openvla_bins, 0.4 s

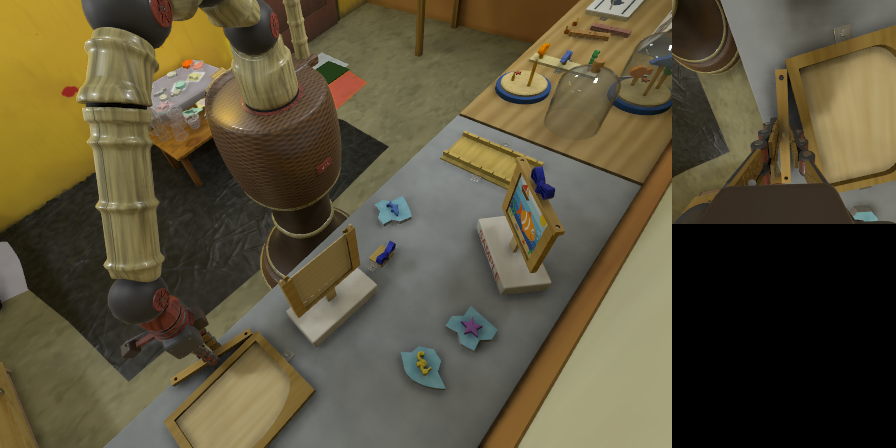R -268 279 783, 13 60 79, 54 63 -56, 15. Base. Camera 1577, -13 -60 -79

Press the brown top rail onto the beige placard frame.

128 90 85 129 127 127 0 128 128 128
